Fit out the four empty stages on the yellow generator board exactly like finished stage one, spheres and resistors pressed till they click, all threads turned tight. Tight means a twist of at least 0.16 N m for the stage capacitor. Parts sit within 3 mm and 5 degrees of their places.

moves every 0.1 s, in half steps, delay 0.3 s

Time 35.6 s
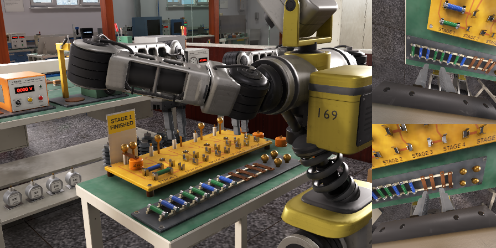C515 R540589535508599493572499569027e587536589 L492578492507599493575499566028e457521431

R450556432496502499500e439528452 L471584454494500498500
R466554454496502499500 L482572471496500499500
R478548473497502500500 L490558484
R488536489497502500500 L497540492498500499500
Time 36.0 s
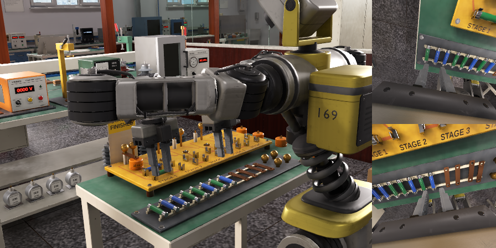C515 R526600516511599490573499568027e566543577 L482597477511599490575499566028e461534412

R497524497 L500524497
R499512502 L500510500
hold
L500500500
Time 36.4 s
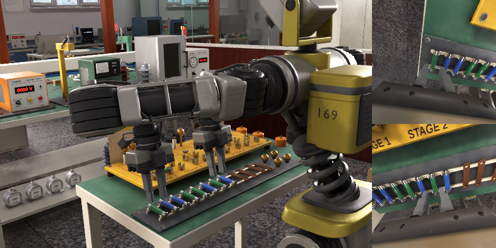C515 R521610509512599487574500567027e560549571 L480610472512598487575500566028e462537410

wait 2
E496507
E485526
E475544
E472549
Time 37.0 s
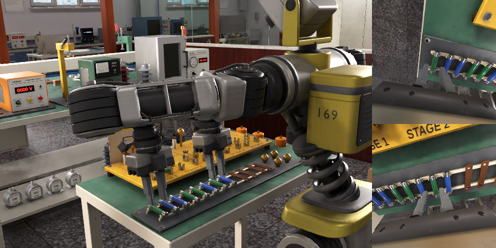C515 R520611509512598487574500567027e560550571 L480611472512598487575500566028e462537411

hold
hold
hold
hold
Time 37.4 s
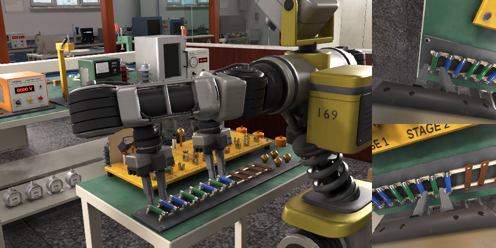C515 R520611509512598487574500567027e560550571 L480611472512598487575500566028e462537411

hold
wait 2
R502512501 L500512500
R503524502 L500524500499498502500
R503530502 L500530500
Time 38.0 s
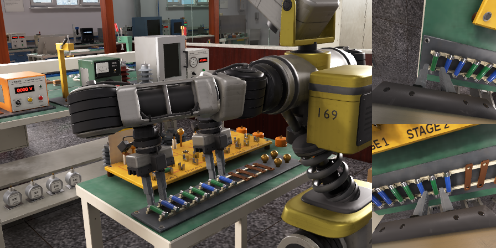C515 R520611509512599487574500567027e560550571 L480611472512598487575500566028e462537411

R502526501 L500528500
R502520501 L500522500
R500514500 L500514500
R499508502 L500508500
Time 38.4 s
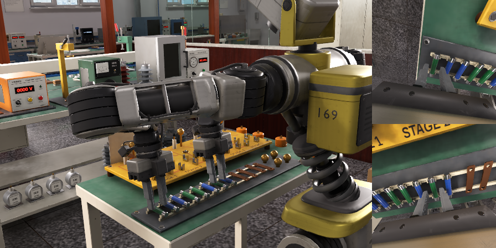C515 R521614509512598487574500567027e560552571 L480614472511598487574500567028e461538412

R500504500
hold
hold
R500500500500500500473 L499500502500500500473
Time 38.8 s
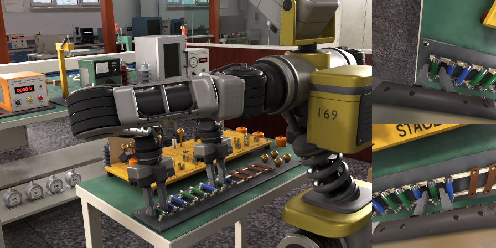C515 R521618509512598487574500567027e561553570 L480618472511598487574501567028e461539413

hold
L500500500
hold
hold
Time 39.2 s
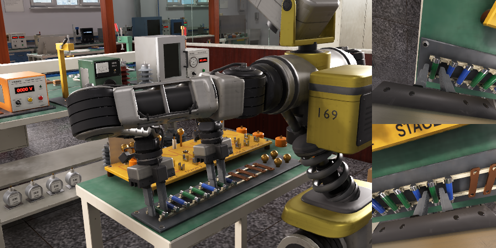C515 R521619509512598487574500567026e561554570 L480619472511598487574500567027e461539413

hold
R500484500 L500484500
R501468503500502500500 L502468504500498500500
R505452521500516500500e504488505 L507452522500484500500e497482508
R512446540500532500500e534470535 L515446545500468500500
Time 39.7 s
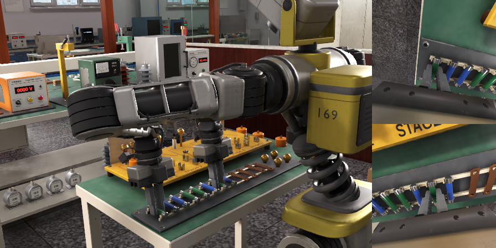C515 R521619509512598487574500567013e561554570 L480619472511598487574501567013e461539413

R521450568500550500500e560464554 L523448572500452500500
R526458589500562500500e582470561 L531460592500438500500
R528470600498566499500e596480559 L533470603501432498500
R529478603498568499500 L534476609501430498500
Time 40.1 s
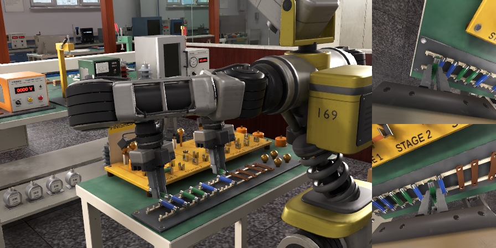C515 R522610513510599486582500558013e564550575 L481610477513599488566500575013e460535415

R529484603500568500500 L534484609503430499500
R531490604500568500500 L534490609502432501500
R529496605501568498500 L534496609502432501500
R529500605501568498500 L533500608500430500500
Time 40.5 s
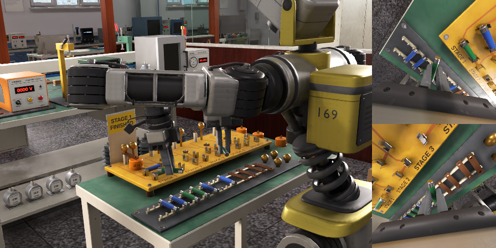C515 R528602534502598482599500514013e584544587 L488602498517598495524501597013e455531434

R525506597500568500500 L528506600501430498500e516494589
R523510586500566500500 L525510590503432499500
R519516567501554498500 L519516571502444501500
R515518549503542499500e534498499 L512520550502458501500
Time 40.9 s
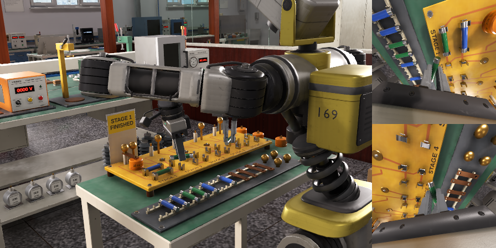C515 R535601559493598484591500458013e604543592 L496601524516599505468501595013e455529456

R508518527502526501500 L505520528502474501500
R503514514500512500500 L503514514502486501500
L499508504
L500504500
